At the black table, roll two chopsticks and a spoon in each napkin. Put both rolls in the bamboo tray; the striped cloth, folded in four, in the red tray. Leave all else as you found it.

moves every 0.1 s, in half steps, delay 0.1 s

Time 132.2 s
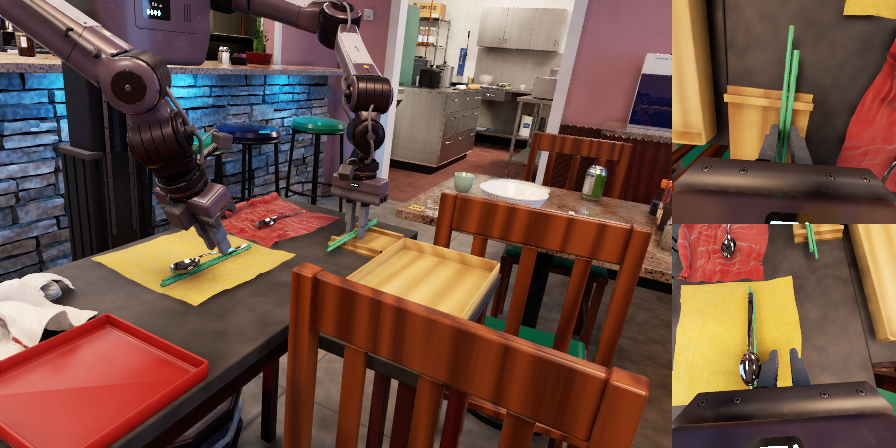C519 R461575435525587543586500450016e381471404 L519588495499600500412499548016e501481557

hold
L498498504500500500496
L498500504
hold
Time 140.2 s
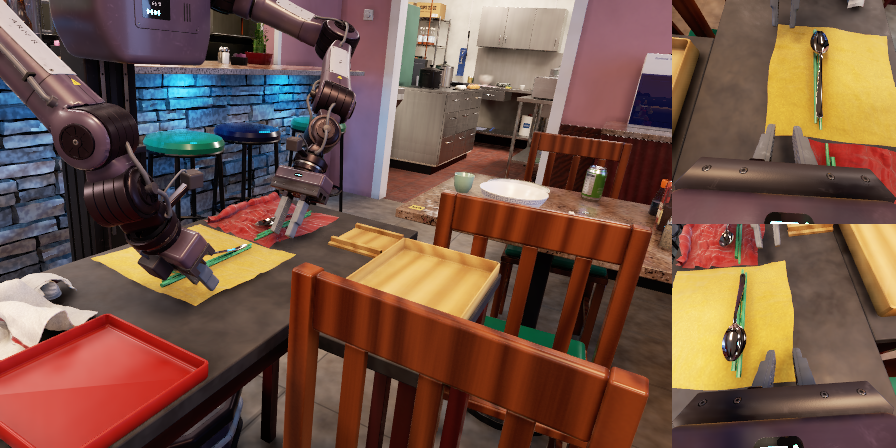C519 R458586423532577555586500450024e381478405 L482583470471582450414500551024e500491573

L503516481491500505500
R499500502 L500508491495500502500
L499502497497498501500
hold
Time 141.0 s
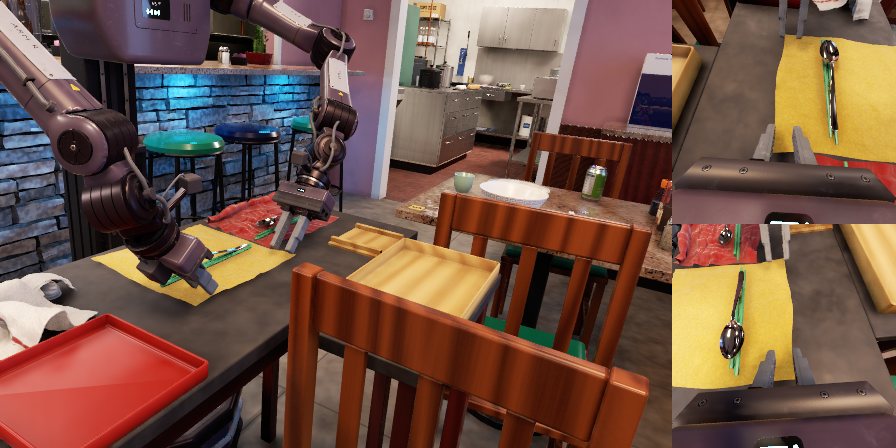C519 R458587422532577555586500450024e381478405 L483587465468577444414500551024e498496569

R487510500 L496510512
R489512499 L497512510
R496508500 L497510505
R498504504 L499504502
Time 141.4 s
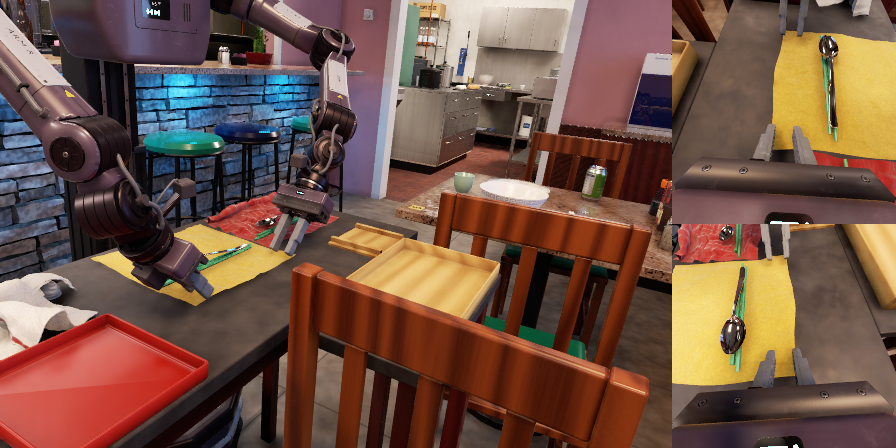C519 R456589422533576556586500450024e381480405 L482589466468577444414500551024e498496570

hold
hold
R499498502
hold
R499500502 L499502502
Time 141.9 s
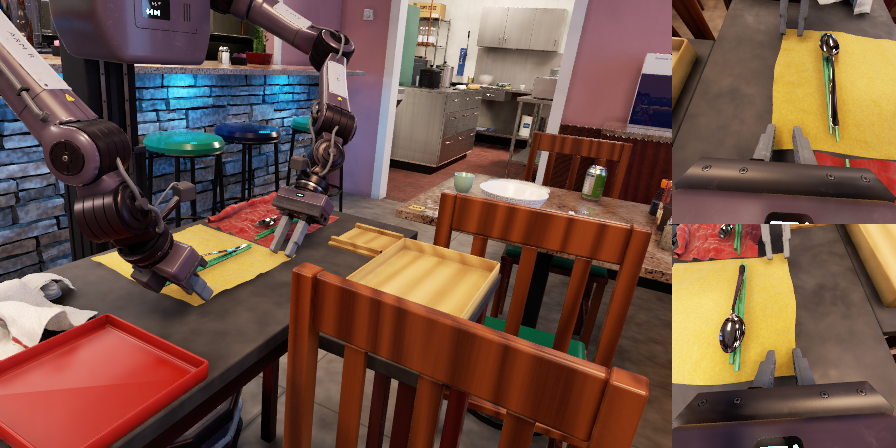C519 R456590422533576556586500450024e381480405 L482590466468577444414500551024e498497569

L499504502
R499502502 L498506504
L498508504
hold
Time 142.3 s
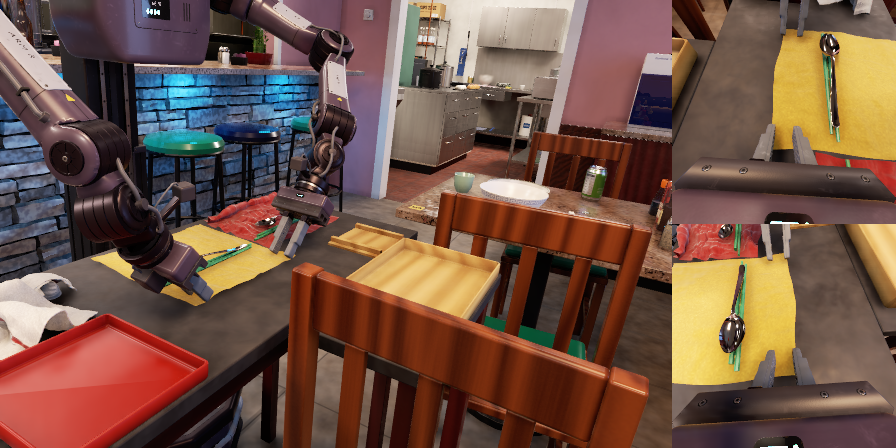C519 R456590422533576556586500450024e381480405 L482590466468576444414500551024e497497569

R499504502 L500506504
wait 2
R499502502499502502494 L498506504503500499494
hold
R499502502500500500500
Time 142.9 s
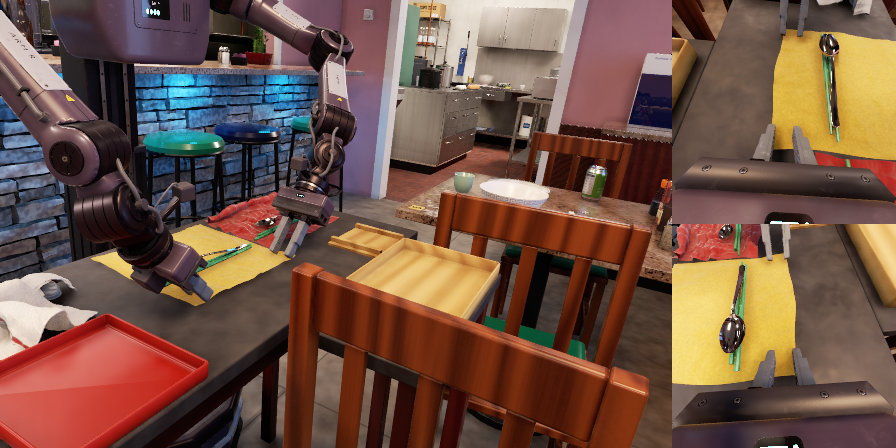C519 R456590422533576556586500449024e382480405 L482590466467576444414500551024e497497569

L500506504500500500500
L500506504500500500494
R498502504500500500494
L500506504501500498496
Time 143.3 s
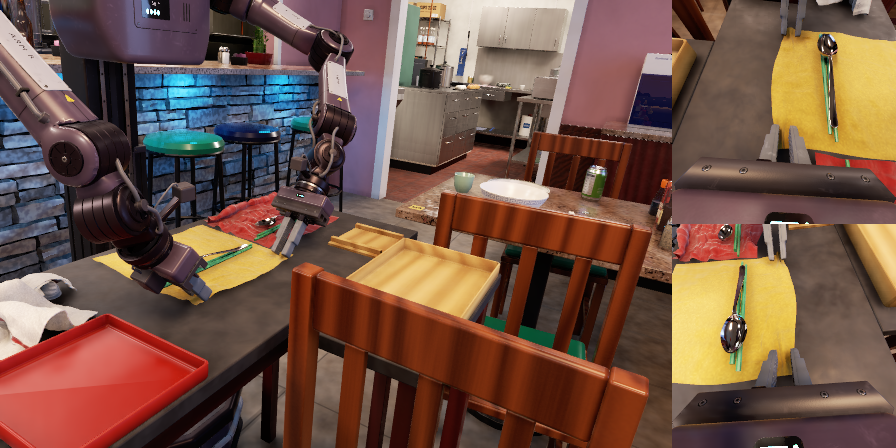C519 R456590422533576556586500449018e382480405 L482590466467576444414500551014e497497569

R499504502499500502496
L500506504501500498497
R498502504497500501497
L500508504502500501497
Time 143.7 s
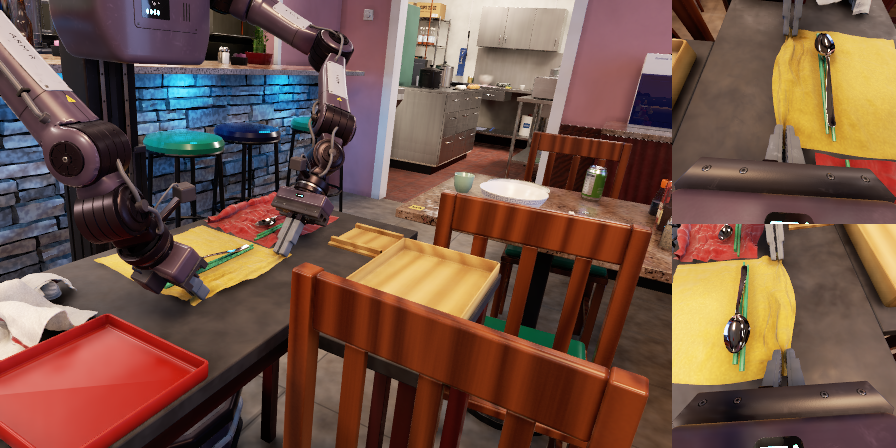C519 R456590422533576556586500449007e382480405 L482590466467576444414501551004e497497569

R498504504500500500500
L500506504
R498502504500500500497
hold
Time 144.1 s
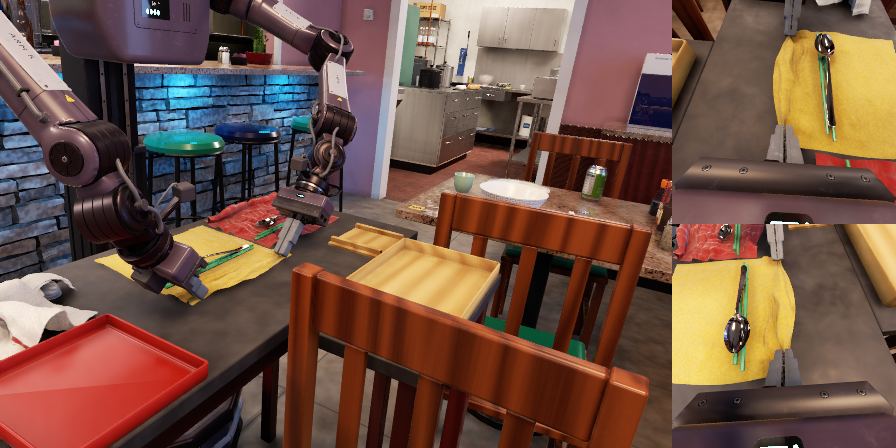C519 R456590422533576556586500449002e382480405 L482590466467576444414500551002e497497569

L500508504501500498504
R498504504499500502504
hold
hold
R498502504
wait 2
R498504504
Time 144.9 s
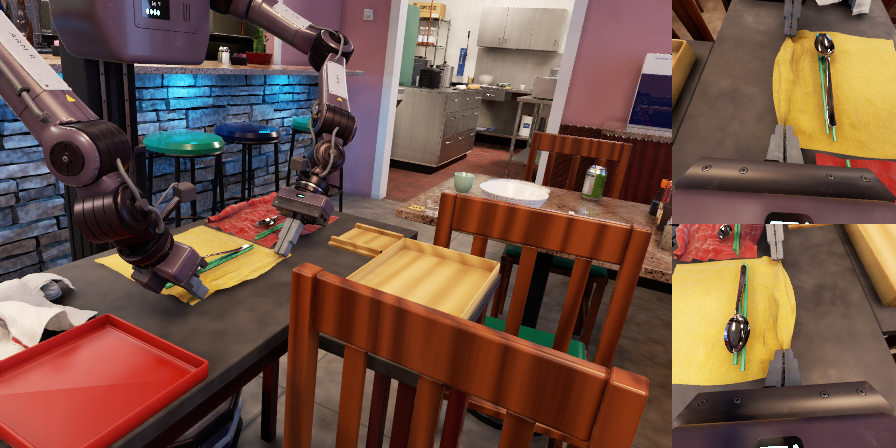C519 R456590422533576556586500449002e382480405 L482590465467576444414501551002e497497569

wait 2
R498502504 L499506506
R496500504 L499502506503498499500
R496492504496500503500 L496496507505498498500
R495486506494500504500 L494488508506500496500
R492480507491500500500 L491480509504500493500
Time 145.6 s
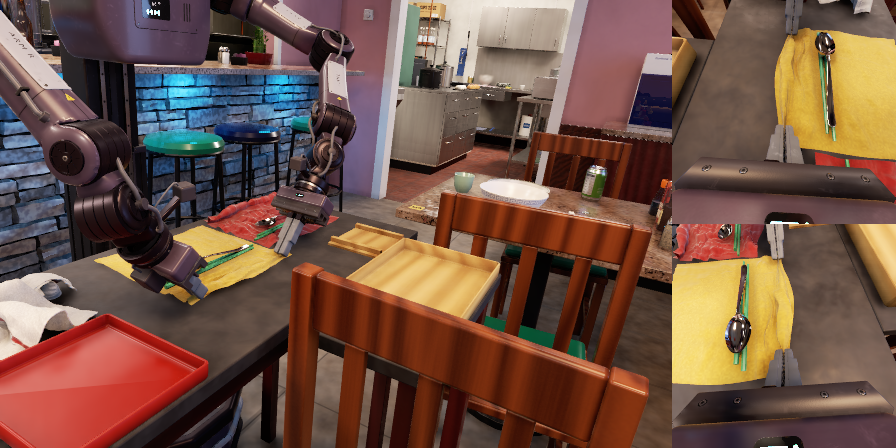C519 R456589422532577555586500449002e381480405 L482590466468577445414500551002e498497569

R489478508489500495500 L491478509501498489500
R489478508487500491500 L489480508498498486500
R489482508486500488500 L489482508497500483500
R488484510486500488500 L487486509498500481500
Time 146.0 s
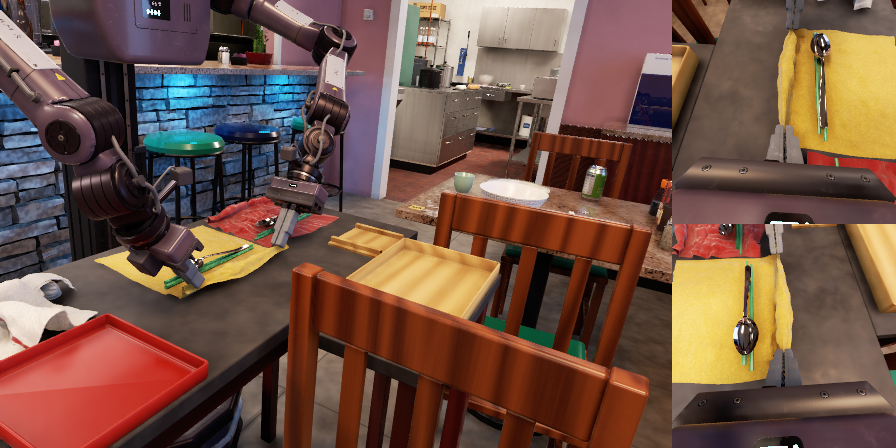C519 R454585423536580548586492449002e372475404 L480585467476580446414508550002e499494573

R486488511486500488500 L486488511496498480500
R486490511487500487500 L483490512494498481500
R483492512487502485500 L483492512494500481500
R480492513487502485500 L483494512495500482500
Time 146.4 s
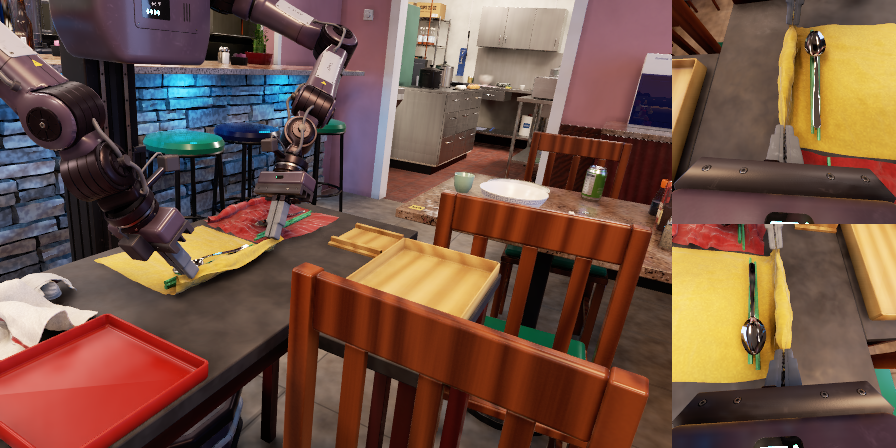C519 R452583425542581540585480451002e366474404 L477583469487581443415520549002e499493575

R480494513487502487500 L483496512495498482500
R483498512487502487500 L482500513493498483500
R483500512487500485500 L482504513493500483500
R480500513489500486500 L483506512493500483500
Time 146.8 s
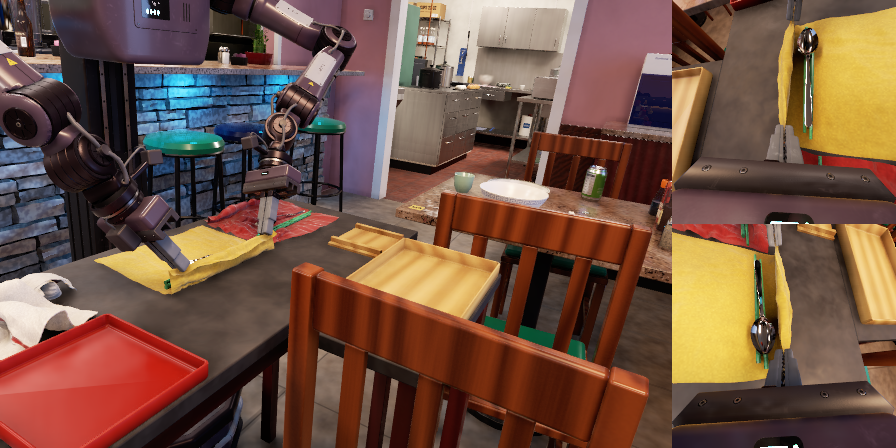C519 R448582427552580531581466452002e357473405 L473582471498580440418533547002e499494578

R480500513489502486500 L481506511493498483500
R480502513489502486500 L480504513493498483500
R482504513488500488500 L482504513495498484500
R484504514490500488500e501494498 L483504512494498486500
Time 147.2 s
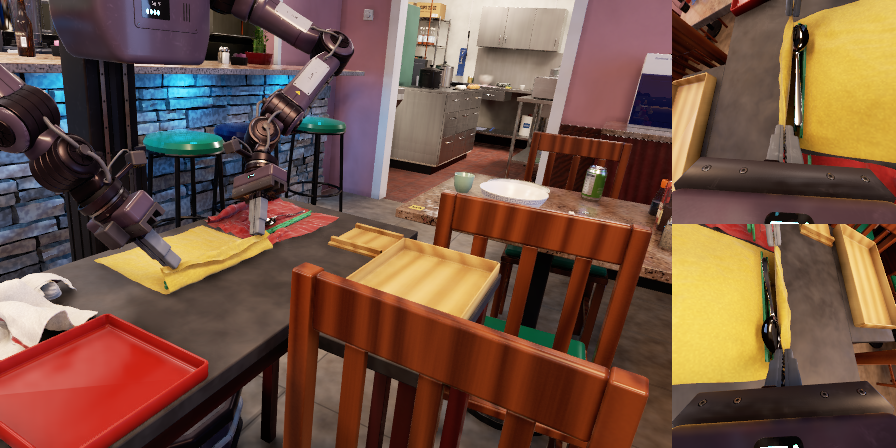C519 R444582430560576524576454455002e351473407 L469584473509576436423546545002e498497580

R486500511494502490500e513490495 L486502511495500488500
R491498505495502493500e514486494 L489500508496500494500
R494500504 L493500505
L496500503499500497500
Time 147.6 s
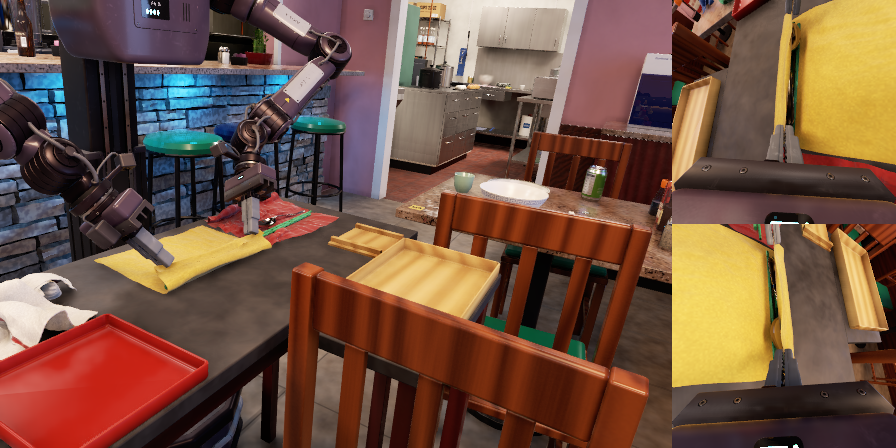C519 R441583431566573519572446457002e351471407 L466584475515573433427554542002e497499580

hold
hold
hold
hold
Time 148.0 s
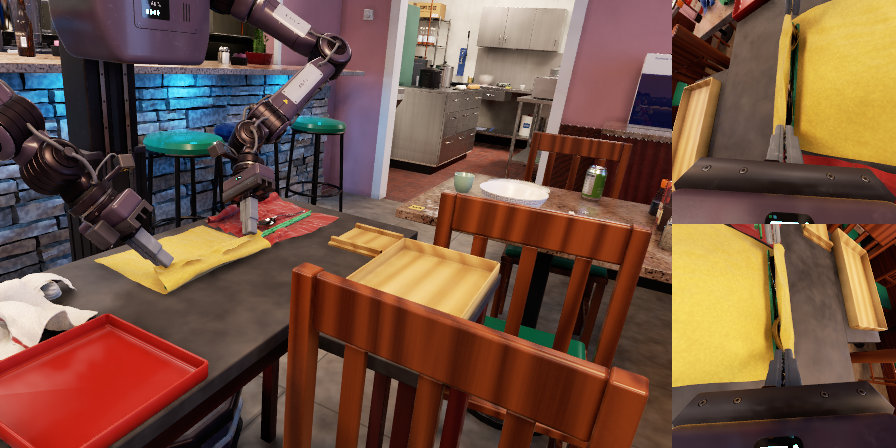C519 R440583432566573519572446457002e352471406 L466584475516573433428555542002e497499580

hold
hold
hold
hold
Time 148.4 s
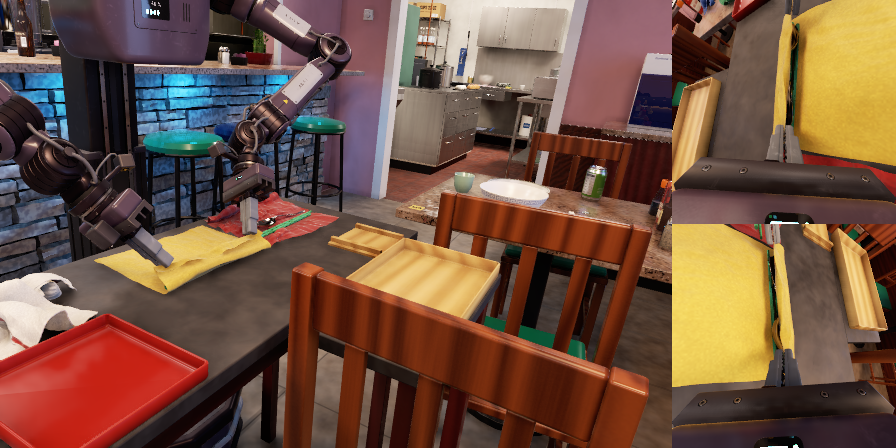C519 R441583432566573519572446457002e352471406 L466584475516573433428555542002e497499580

hold
R496498503
L497500505501500503500
R493500505501500503500 L492500507
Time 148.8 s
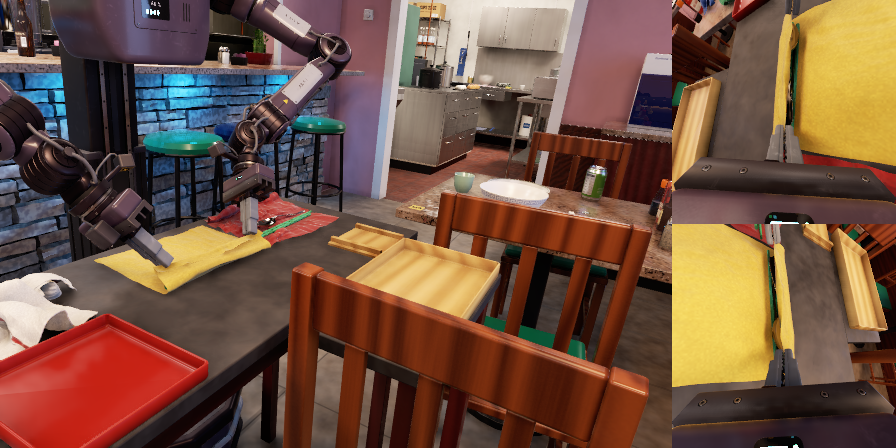C519 R440583432566573519572446457002e351471406 L466584475516573433428555542002e497499580

R489502508504500506500 L487500509503500504500
R489502508505500509500 L484502510504500506500
R489504508505500509500e496506503 L487504509503500508500
R489504508504500506500 L487506509504500506500
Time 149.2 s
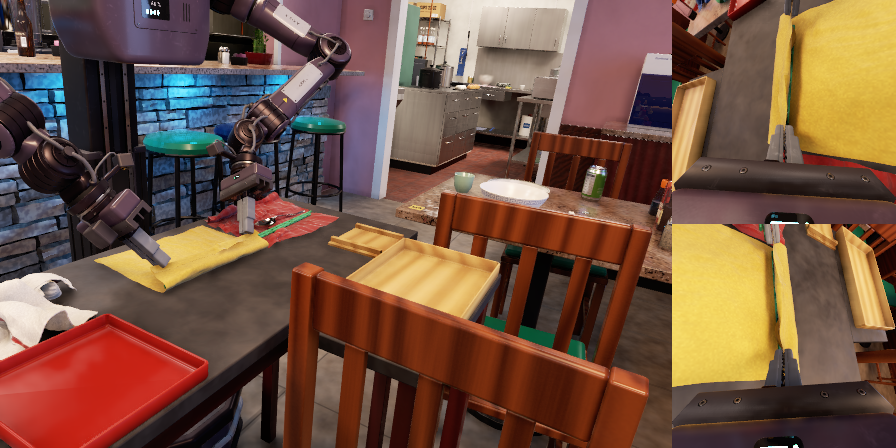C519 R439584433563575521575450456002e351470407 L464585477513575435426551543002e496499580

R488504507502500505500 L488506510502500505500
R493502505 L490504506
R496502503501500503500e502506501 L496502504501500503500
Re499508502
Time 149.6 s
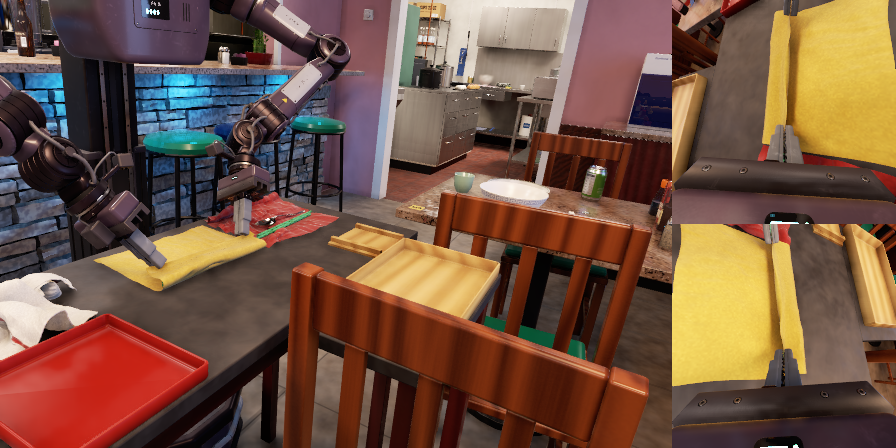C519 R437585434560577522576454455002e350471407 L461586478510576436424547544002e496500581

R499498502
hold
hold
hold
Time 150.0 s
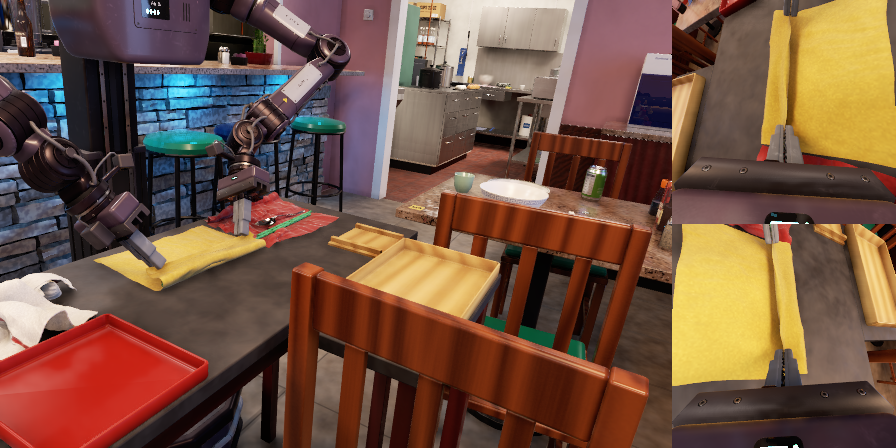C519 R437585434559577523577455455002e349472407 L461586478510577436423546544002e496500581

hold
R499498502500500500511 L499500502500500500511
hold
hold
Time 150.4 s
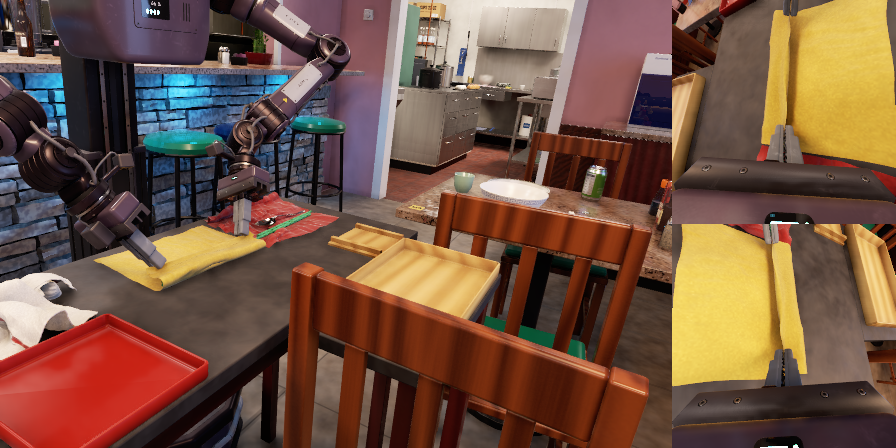C519 R437585434559577523577455455002e349472407 L461586478510577436423546544002e496500581

L498498504
hold
hold
hold
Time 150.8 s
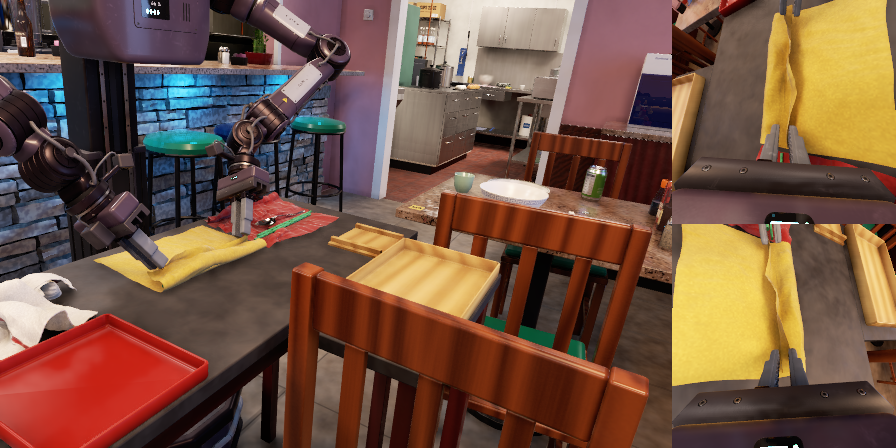C519 R437585434559577523577455455013e349472407 L461586478510577436423546544013e496500581

hold
R498496504 L498496504
R495494506502500501500 L496494504
R487488509504498504500 L488488510502502505500
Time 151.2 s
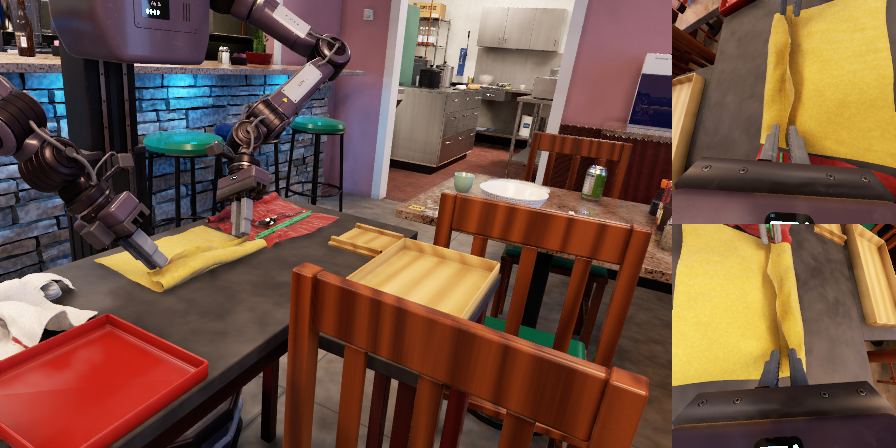C519 R436585434559577523577455455013e349472407 L461586478510577437423546544013e496500581

R476482513506498510500 L481480515505502509500
R471478519509500513500e469494514 L475476519506502514500
R466478523511500514500 L470476521506502519500
R463484524513498515500 L466480523507502521500
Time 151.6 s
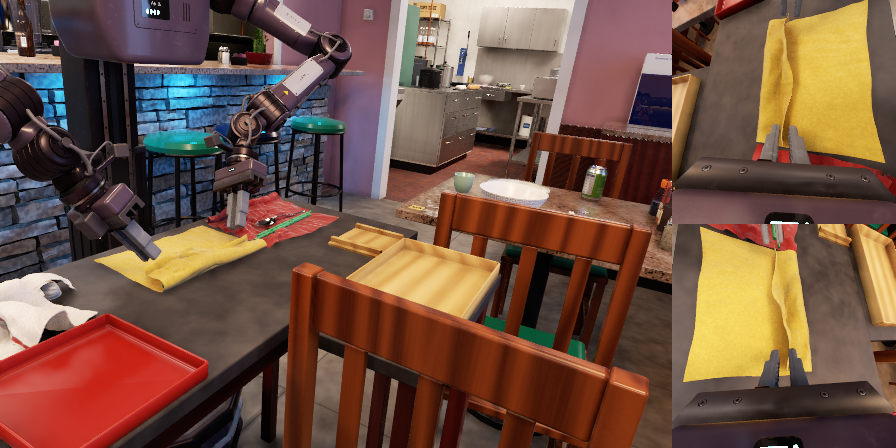C519 R432581436554580527580462453013e343470409 L457583481503579439421540547013e497498583

R466486523514498516500 L465486525507502521500
R463494526516498517500 L464492523507502521500
R463502526514498516500 L462498523507500521500
R462504528515498514500 L459502524507500521500
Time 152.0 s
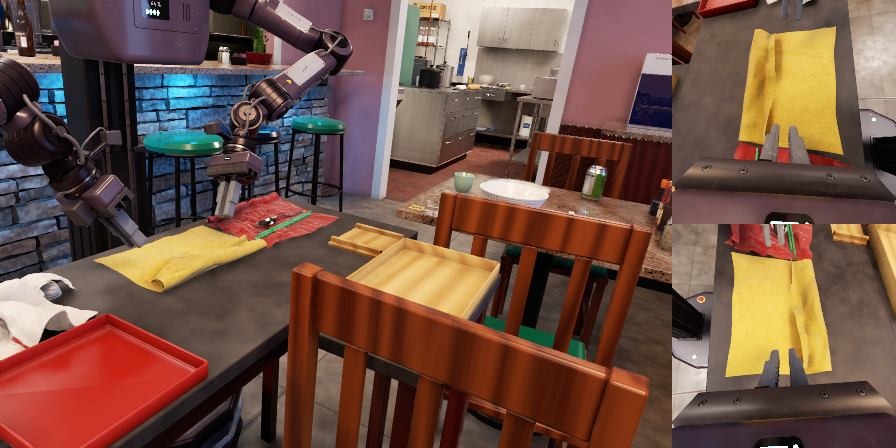C519 R424579441544582537584477451013e339469411 L450579485490582443417524550013e497496586

R462506528513500513500 L461506525505502521500
R463514524511500514500 L464512523505502518500
R469518522510498512500 L468518520505500516500
R473522518508500511500 L473520518505500512500
